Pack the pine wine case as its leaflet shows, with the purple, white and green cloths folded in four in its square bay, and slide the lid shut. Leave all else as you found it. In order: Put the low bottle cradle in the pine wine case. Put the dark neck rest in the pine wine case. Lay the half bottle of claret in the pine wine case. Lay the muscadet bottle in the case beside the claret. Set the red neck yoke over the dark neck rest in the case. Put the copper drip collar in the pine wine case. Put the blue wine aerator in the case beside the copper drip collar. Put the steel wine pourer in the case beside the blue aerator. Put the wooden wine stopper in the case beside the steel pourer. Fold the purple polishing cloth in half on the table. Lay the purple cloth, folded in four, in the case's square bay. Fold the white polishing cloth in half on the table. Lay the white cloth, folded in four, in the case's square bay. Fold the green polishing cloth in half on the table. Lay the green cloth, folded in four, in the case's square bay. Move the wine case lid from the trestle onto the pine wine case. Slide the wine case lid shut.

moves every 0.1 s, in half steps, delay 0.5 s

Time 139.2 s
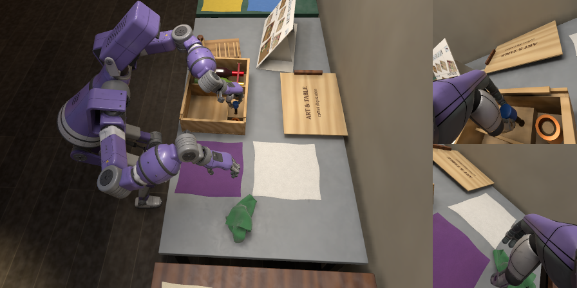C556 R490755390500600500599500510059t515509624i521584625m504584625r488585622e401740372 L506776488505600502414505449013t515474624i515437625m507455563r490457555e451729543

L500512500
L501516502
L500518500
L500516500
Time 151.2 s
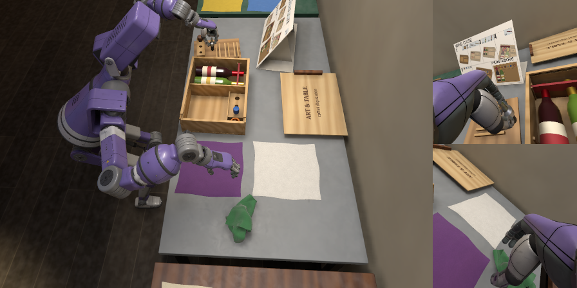C556 R490755390500600500599500510059t515509624i521584625m504584625r488585622e401740372 L481757567513598487407507463009t515469624i515436625m507455563r490458556e403731616

L528500426500492500500e562480442
L528500426499494498500
L528500426499494498500
L528500426500494500500
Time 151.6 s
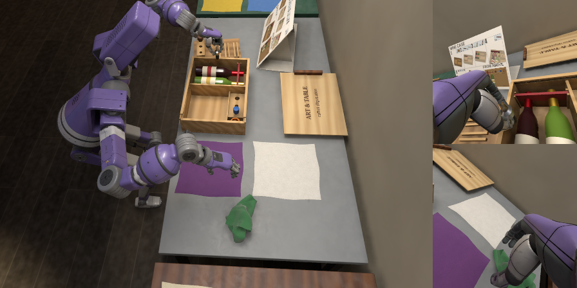C556 R490755390500600500599500510059t515509624i521584625m504584625r488585622e401740372 L487757550513598487409507459009t515469624i515436625m507455563r490458556e419728607

L528502426500494500500
L528500423502494499500e542484426
L528500423501494497500
L528498423499492498500
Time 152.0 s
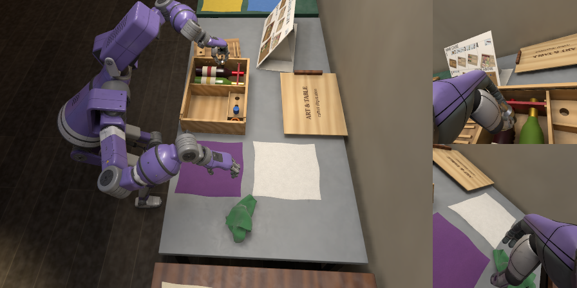C556 R490755390500600500599500510059t515509624i521584625m504584625r488585622e401740372 L494757532514598488412507453009t515469624i515436625m507455563r490458556e432724593

L528504426500492500500
L526514430500494500500
L522532442
L514552464499498498500e514522464
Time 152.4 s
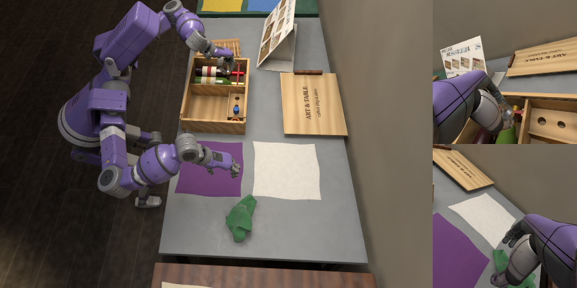C556 R490755390500600500599500510059t515509624i521584625m504584625r488585622e401740372 L500757517515598489414507450009t515469624i515436625m507455563r490458556e442722577

L506568487e509528489
L501566497e507528500
L500558500
L500542500
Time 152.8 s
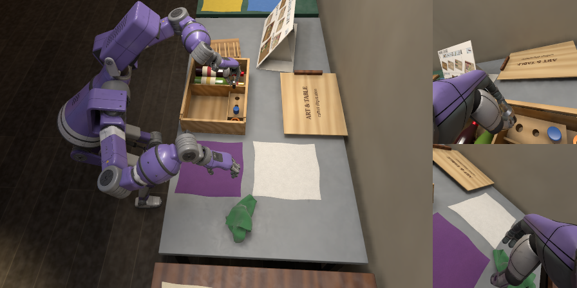C556 R490756390500600500599500510059t515509624i521584625m504584625r488585622e401740372 L506760500515598490417507445009t515469624i515436625m507455563r490458556e448723561

L500530500
L500514500
hold
Lt500486496r500499500
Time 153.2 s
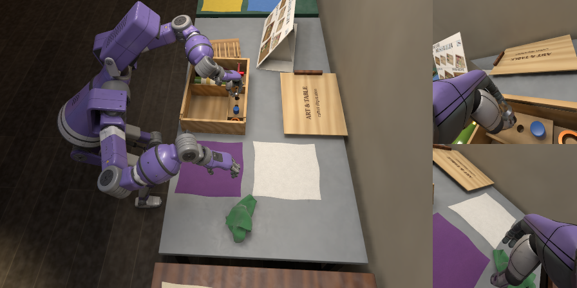C556 R490756390500600500599500510059t515509624i521584625m504584625r488585622e401740372 L507773499515598489417507445009t515469624i515436625m507455563r490458556e449729560

hold
hold
L500502500
L500504500
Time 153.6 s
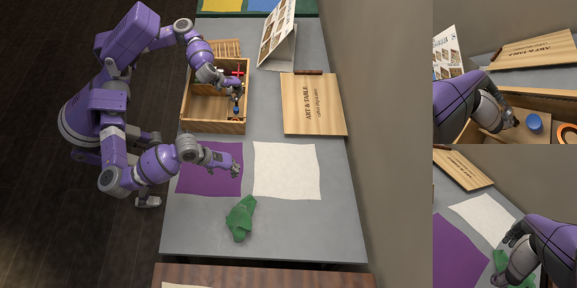C556 R490755390500600500599500510059t515509624i521584625m504584625r488585622e401740372 L507778499516598489417507445009t515469624i515436625m507455563r490458556e450732560

L500508500498500501500
L501510502
L501512502
L498514501499500498500
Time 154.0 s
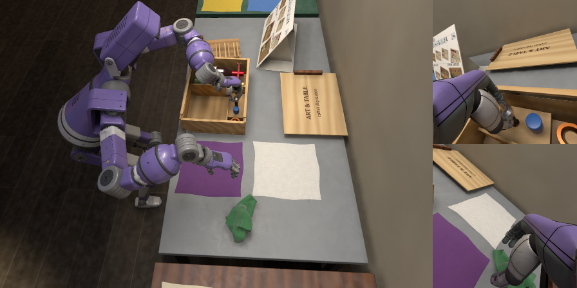C556 R490755390500600500599500510059t515509624i521584625m504584625r488585622e401740372 L507778499516598489417507445009t514469624i515436625m507455563r490457556e450732560

L498514501
L500516500
L502516499
L500516500
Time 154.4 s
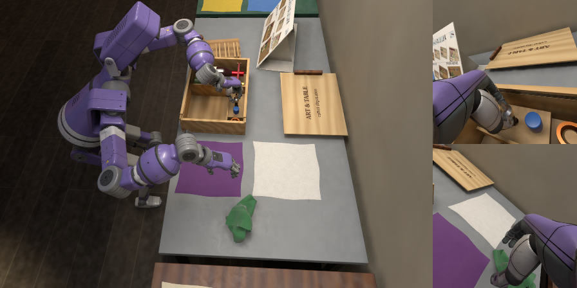C556 R490755390500600500599500510059t515509624i521584625m504584625r488585622e401740372 L507780499515598488417506445009t514469624i515436625m507455563r490457556e450733560

L500512500
L500510500
L500508500
L500506500
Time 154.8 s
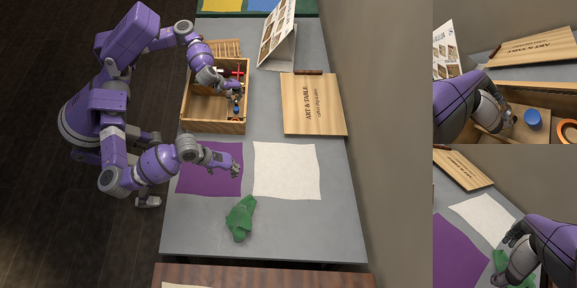C556 R490755390500600500599500510059t515509624i521584625m504584625r488585622e401740372 L507783499516598488417507445009t514469624i515436625m507455563r490457556e450735561

hold
hold
hold
Lt501493498i501507498
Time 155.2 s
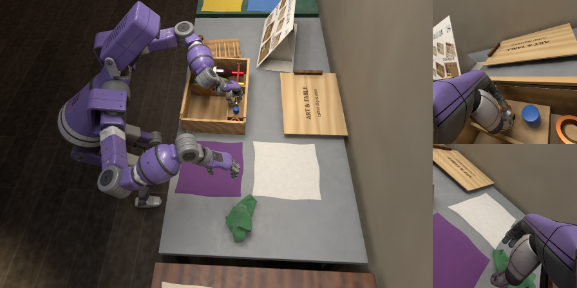C556 R490755390500600500599500510059t515509624i521584625m504584625r488585622e401740372 L507786499516598488417507445009t514469624i515436625m507455563r490457556e450737561

Lt500499500i500501500
Lt500501500i500499500
Lt500502500i500498500
Lt500502500i500498500
Lt500503500i500498500
Lt500503500i500498500m500500501
Lt501503500m500501505r500502504
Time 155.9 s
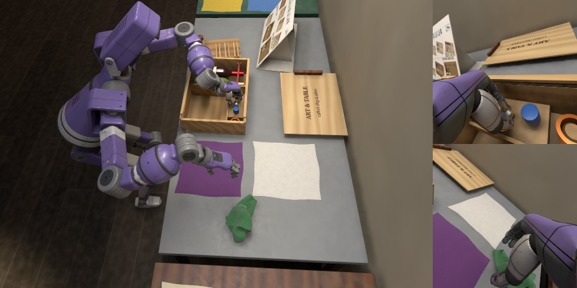C556 R490755390500600500599500510059t515509624i521584625m504584625r488585622e401740372 L507787499516598488417507445010t514470624i515435625m507455563r490457556e450737561

Lm500500506r500503506
Lm500500506r500502507
Lm500499504r500501506
Lm500500502r500500504
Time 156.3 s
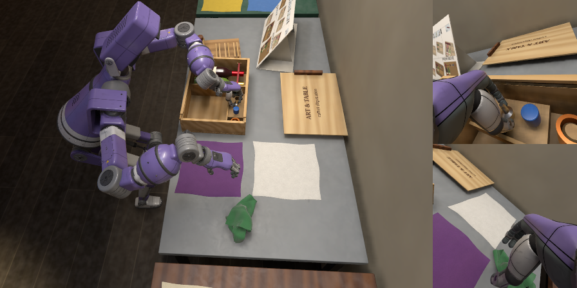C556 R490755390500600500599500510059t515509624i521584625m504584625r488585622e401740372 L507787499516598488417507445014t514473624i515432625m507455563r490457556e450737561

Lm500500502r500500503
Lm500500502
hold
L500494500m500500502
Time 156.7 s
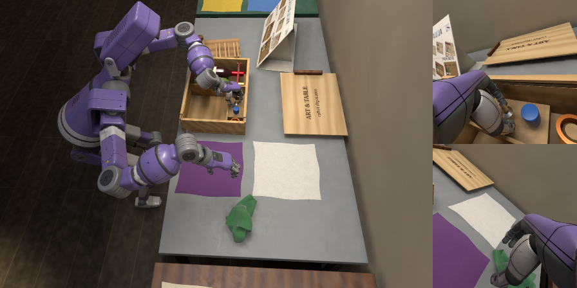C556 R490755390500600500599500510059t515509624i521584625m504584625r488585622e401740372 L507787499516598488417507445017t515475624i515431625m507456569r490459562e450737561

L500480500
L500462500e497474502
L500448500m499501501e496464501
L495434503t500502500i500499500
L488420508
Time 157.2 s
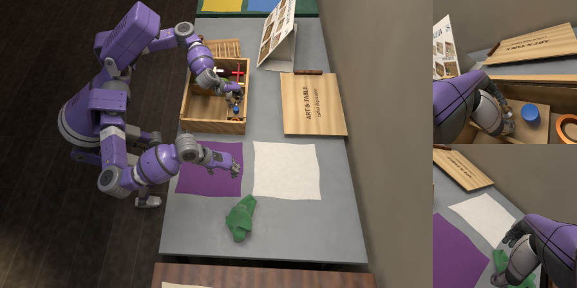C556 R490755390500600500599500510059t515509624i521584625m504584625r488585622e401740372 L507786499516598488417507445017t515475624i515431625m507456572r490459566e450737561

L479422523t500503500i500497500
L471434546i500498500
L467454565501504502500i500498500e472474567
L468480579e467488580
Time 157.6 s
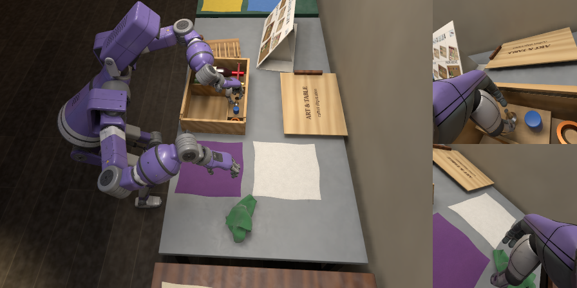C556 R490756390500600500599500510059t515509624i521584625m504584625r488585622e401740372 L506775499516598488417507445017t515475624i515431625m506457574r490459566e449730561

L471496587501504502500t500501500i499498500e461500586
L472500588501506502500
L470500592503506501500t501502500i500499500
L469500590503504501500t500502500i500499500
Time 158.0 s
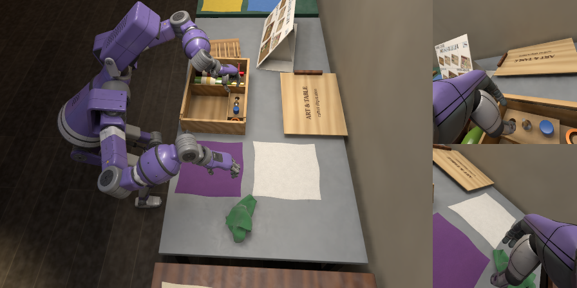C556 R490756390500600500599500510059t515509624i521584625m504584625r488585622e401740372 L502762506516598488417507445021t515478624i515429625m506457574r490459566e445723571

L469500590501504502500i500499500
L472500588501504502500t500501500e432508571
L471500589503504501500t500501500i500499500
L471498587503506501500t500501500i500499500
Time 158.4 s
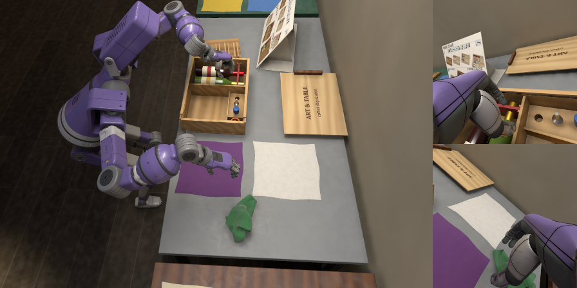C556 R490756390500600500599500510059t515509624i521584625m504584625r488585622e401740372 L495760525515598488415507449022t515479624i515427625m506457574r490459566e436725589

L472500591t500502500i500498500
L471500589501504502500i500499500
L471500589501506502500t500502500i500499500
L470500592503506501500
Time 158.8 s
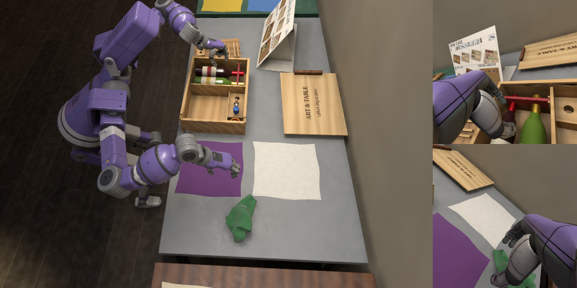C556 R490755390500600500599500510059t515509624i521584625m504584625r488585622e401740372 L488760547515598489413508452024t515480624i515426625m506457574r490459566e421727605

L471500589503504501500i500499500
L471500589501504502500
L471498589501504502500t500501500i500498500
L469500590503504501500
